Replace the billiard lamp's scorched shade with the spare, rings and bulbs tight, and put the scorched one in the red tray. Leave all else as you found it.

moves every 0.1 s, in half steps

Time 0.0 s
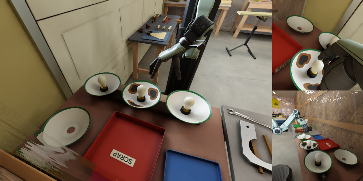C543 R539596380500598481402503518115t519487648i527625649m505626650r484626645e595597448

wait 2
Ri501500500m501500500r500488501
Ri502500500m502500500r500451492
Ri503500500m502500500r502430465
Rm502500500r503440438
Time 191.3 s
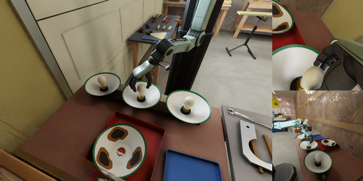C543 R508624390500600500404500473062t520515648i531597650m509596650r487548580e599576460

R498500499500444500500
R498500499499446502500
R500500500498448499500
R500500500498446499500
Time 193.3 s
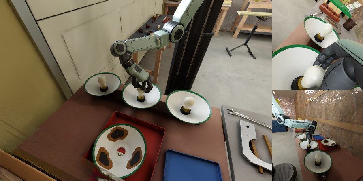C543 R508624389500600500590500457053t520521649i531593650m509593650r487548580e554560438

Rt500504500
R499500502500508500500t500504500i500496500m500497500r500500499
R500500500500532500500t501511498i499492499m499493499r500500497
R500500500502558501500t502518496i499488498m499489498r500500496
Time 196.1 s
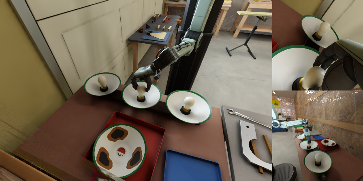C543 R508625389499600499417500556048t517522648i531589650m508590649r486552567e588573445

R498498503503584499500t502511498i499496499m500497499
R498498503504574498500t501500500i501500500m501500500
R498498503502552497500i501501500m500501500
R498498503501524498500t501500500
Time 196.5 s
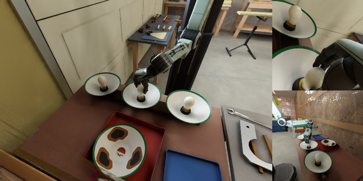C543 R508625389499600499457500590051t516520648i532589650m509590650r486552567e578568432

R501498503t501501500i500502500m500501500
R502500504504502498500t501500500m500501500
R502500501t501497500i500505500m500505500r500500501
Rt502496500i499505500m500505500r500498506
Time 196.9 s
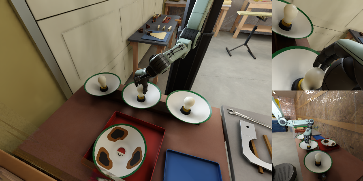C543 R508625389499600501460499592056t518517649i532592650m508593650r486552567e577567431

Rr500497508
R500500500498498499500t501499500r500497508
R500500500498478499500i500501500r500499506
R502500501500450500500r500500504
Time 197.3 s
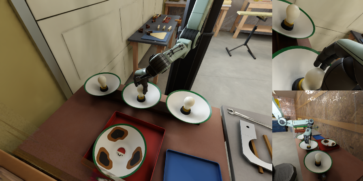C543 R508625389500600500453500588062t519515648i531596650m509596650r487548577e579568432

R503500502500430500500r500500503
R502500501500418500500
R502500501500416500500
R502500501499420502500
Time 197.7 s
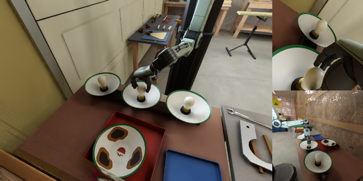C543 R508625389501600501412500548062t519515648i531596650m509596650r487548580e589574446

R500500500499424502500
R500500500499428502500
R500500500497432501500
R500502500498438499500
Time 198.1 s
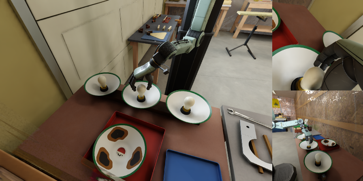C543 R508625389500600501400500494062t519515648i531596650m509596650r487548580e597576458

R500502500500442500500
R500500500499444502500
R500500500497446501500
R500500500498446499500
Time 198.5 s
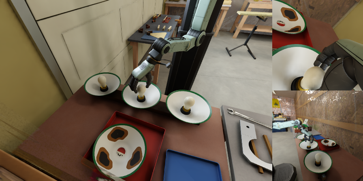C543 R508625389500600500412500452062t519515648i531596650m509596650r487548580e599576461

R499500502500446500500
R499500502500446500500
R500500500498444499500
R500500500499442497500
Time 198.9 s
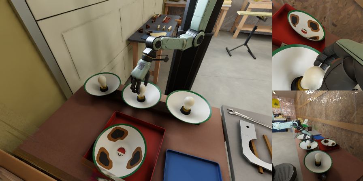C543 R508625389500600500440500420062t519515648i531596650m509596650r487548580e596576460

R500500500501440498500
R500500500500436500500
R500500500500432500500
R499500502501426498500
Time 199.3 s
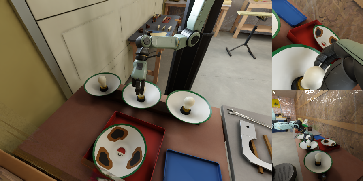C543 R508625389499600500484500401062t519515648i531596650m509596650r487548580e586574456

R499500502501420498500
R498500499501416498500
R498500499501412498500
R500500500501408498500
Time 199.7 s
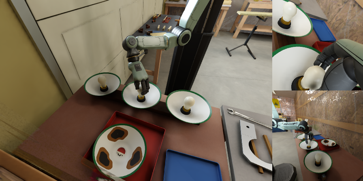C543 R508625389499600499547500412062t519515648i531596650m509596650r487548580e568569449

R500500500503412499500t500503500i500498500m500498500
R500498500503422499500t500505500i500495500m500495500
R502498501503438499500t500505500
R502498501503466499500t500505500i500495500m500495500
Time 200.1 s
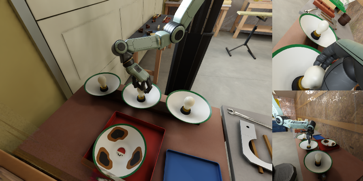C543 R508625389499600499588500453055t519519649i531593650m508593650r487548580e555561439

Rt500504500i500501500m500501500
Rt500504500
R499500502t500499500i500499500m500499500
R500500500501510498500t501507499i499494500m500493499r500500498
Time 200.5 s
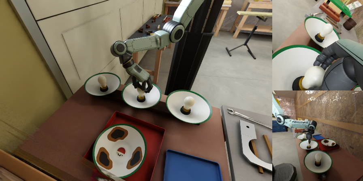C543 R508625390500600500590500456052t519522649i531594650m508594650r487548580e554560438

R501502498500534500500t501515498i499490499m499490498r500500496
R500502500500560500500t502520496i499489498m499489497
R499500502500578500500r500500496
R499500502499588502500t501520496i499489498m500489497r500500497
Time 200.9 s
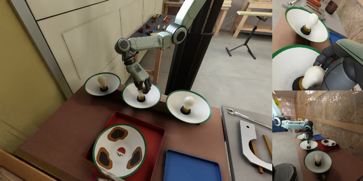C543 R508625390500600501565501424048t520524648i531591650m508591650r487548575e562566445

R500500500499592502500r500500497
R500500500499590502500r500501497
R499500502499584502500m500489498r500501497
R500500500499580502500
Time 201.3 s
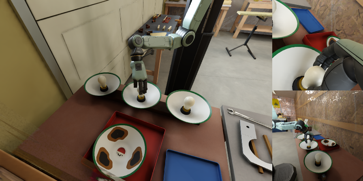C543 R508625390500600501503501400048t520524648i531591650m508591650r487549571e580573454

R498500499499574502500t500519496r500501497
R497500501499568502500
R497500501499564502500
R497500501499560502500r500502499
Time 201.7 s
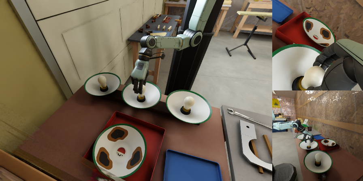C543 R508625390500600500451501413048t520523648i531591650m509590650r487550568e594576459

R497500501500556500500
R497500501502554501500
R497500501501554503500
R497500501499554502500
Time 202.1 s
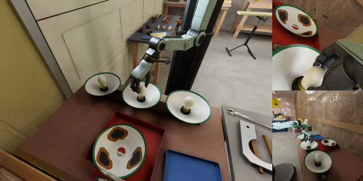C543 R508625389500600500419500441048t520523648i531590650m509590650r487552568e599576461

R497500501500554500500
R497500501502556501500
R497500501502558501500
R497500501502558501500
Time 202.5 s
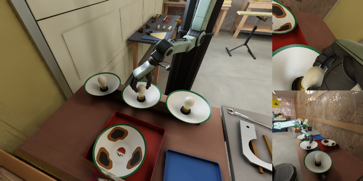C543 R508625389500600500402500480048t520522648i531590650m509590650r487552568e599576460

R497500501502562501500
R498500503501566498500
R498502503501572498500
R499502502503576499500
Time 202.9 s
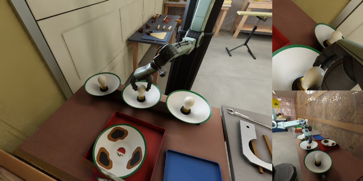C543 R508625389500600499405501530048t519522648i531589650m508589650r487552568e593575451

R499500502503580499500t499521496i499492499m500492498
R499500502503586499500t500520496
R499500502503582499500t500510499i500497500m500496499
R499500502504572498500t501500500i500501500m500499500
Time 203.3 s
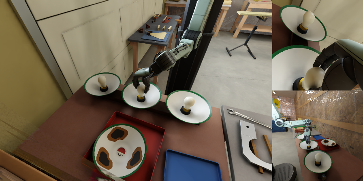C543 R508625389499600499440500580048t517522648i531589650m509590650r487552568e582570437

R498500503504550498500t502499500m500501500
R501500503502522497500i500501500
Rt502500500i500502500m500501500
Rt502500500m500502500
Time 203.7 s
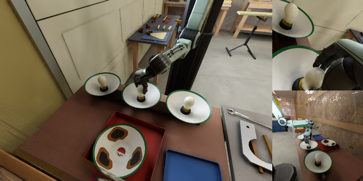C543 R508625389500600500459500591053t518519648i531590650m509591650r487552568e578567431

Rt501496500i500506500m500506500r500499501
Rt501496500r500498505
Rr500499506
R500500500500494500500t501499500r500499506
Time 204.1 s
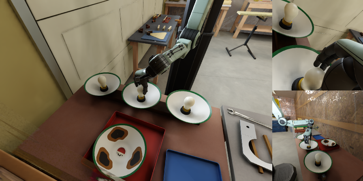C543 R508625389500600500459500591062t519515648i531596650m509596650r487550572e577567431

R500500500500470500500t500501500r500499506
R500500500500444500500r500498505
R502500501500426500500r500499504
R502500501500416500500
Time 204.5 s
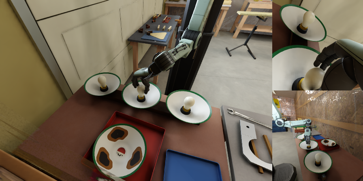C543 R508625389501600500429500570061t519516648i531596650m509597650r487548579e584571439

R502500501500416500500
R502500501499420502500
R500502500497424501500
R502502501497428501500
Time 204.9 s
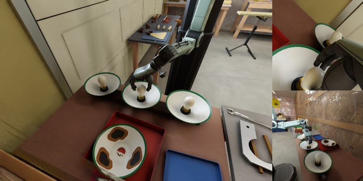C543 R508625389501600501401501515061t519516648i531596650m509597650r487549579e594575454

R502500501499434502500
R500500500499440502500
R500500500498442499500
R500500500498444499500
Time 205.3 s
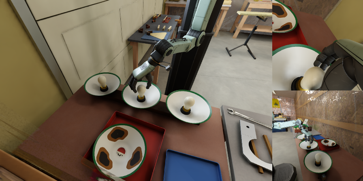C543 R508625389500600501405501468061t519516648i531596650m509597650r487549579e599576460

R500500500498446499500
R500500500498446499500
R500500500500446500500
R499500502500444500500
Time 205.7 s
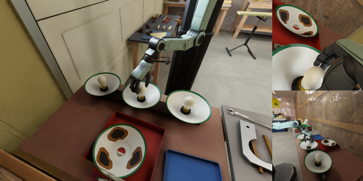C543 R508625389500600501427501432061t519516648i531596650m509597650r487549579e598576461

R499500502498444499500
R500500500498442499500
R500500500500438500500
R500502500500434500500
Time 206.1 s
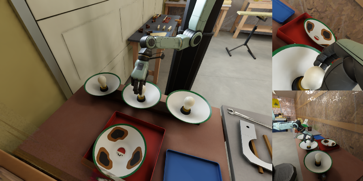C543 R508625389500600500464500407061t519516648i531596650m509597650r487549579e591575458

R499500502501428498500
R499500502501424498500
R498500499501418498500
R500500500501412498500
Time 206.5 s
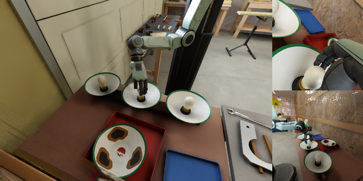C543 R508625389499600500522500402061t519516648i531596650m509597650r487549579e576572452

R500500500501410498500
R500500500501408498500
R500500500503412499500t500504500i499496500m500496500
R500500500504424498500t500505500i499495500m500495500
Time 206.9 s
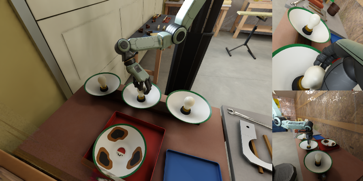C543 R508625389499600499579500439060t519516648i531595650m509596650r487549579e558563442

R502498501504446498500t500505500i500495500m500494500
R502498501503476499500t500504500i501500500m500494500
Rt500504500i500501500m500500499
Rt500499500
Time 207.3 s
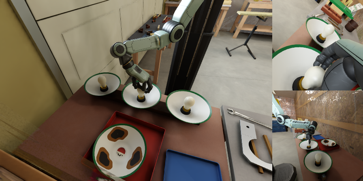C543 R508625389500600500591500459052t519521649i531593650m508592650r487549579e553559437

R500500500500500500500t501506500i499496500m500495499r500500499
R500500500t501513498i499491499m499490498r500500496
Rt502520496i499489498m499488497
R500500500500516500500t501519496r500500496
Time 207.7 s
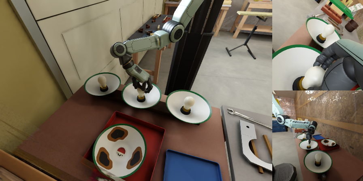C543 R508625389500600500591500459048t520523649i530591650m508591650r487549576e553559437

R500500500500544500500t501520496i499490498m500488497r500500497
R499498502500568500500r500500497
R499500502500582500500r500501497
R500500500499590502500r500501497
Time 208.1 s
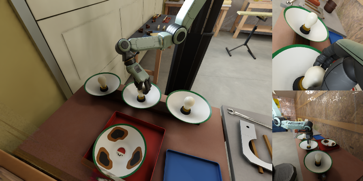C543 R508626390501600501563500423048t520523648i530590649m508591650r487549572e562566445

R500500500499590502500
R499500502499588502500i499490499r500501497
R499500502499584502500
R498500499499578502500
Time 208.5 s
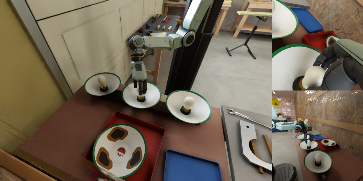C543 R508626389500600501501501400048t520523648i531590650m508590650r487550569e581573454

R497500501500574500500t500520496r500501498
R499500502500570500500
R499500502499564502500
R497500501501558503500
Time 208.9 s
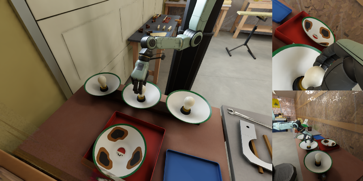C543 R508626389501600500449500414048t521523649i531590650m508590650r487551567e594576459

R497498501502556501500
R499498502500554500500t498520496
R497500501499554502500
R497500501502554501500
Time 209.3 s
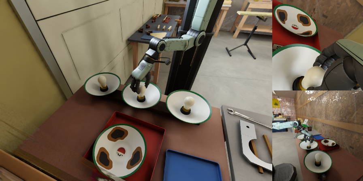C543 R508626389501600500418500442048t520522649i531590650m508590650r487551567e599576461

R499498502502554501500
R499500502502554501500
R496500502502556501500
R498500503502558501500
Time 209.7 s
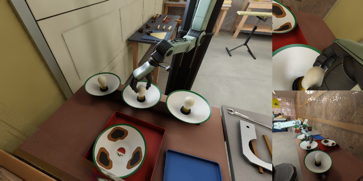C543 R508626389500600500402500481048t520522649i531589650m508589650r487551567e599576460

R498500503503562499500
R498500503501568498500
R498500503501574498500
R499500502503578499500
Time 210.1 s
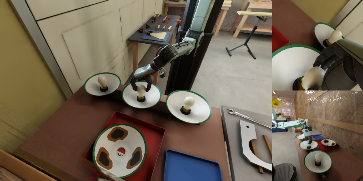C543 R508626389500600499405500532048t519522649i531589650m508589650r487551567e593575451

R499500502503582499500
R498500503503586499500t501520497i499493499m500491498
R500500504504584498500t501510499i500497500m500496499
R501498503504574498500t501500500i500501500m500501500
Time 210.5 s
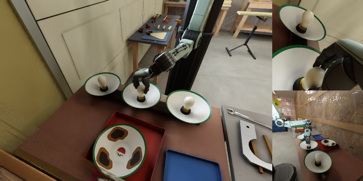C543 R508626389499600499442500582049t518521649i531588650m508589650r487551567e582570436

R501498503502550497500t501500500
R501498503502522497500t501500500i500501500m500501500
Rt501500500i500501500
R502500501t501500500i500502500m500502500
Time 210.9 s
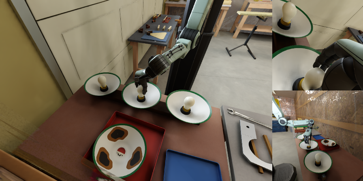C543 R508626389499600500462500593053t518518649i531590650m508591650r487551567e577567430

Rt501496500i500506500m500505500r500499501
Rt501496500i500506500m500505500r500498506
Rt501497500m500504500
R502500501500494500500t501500500r500499507
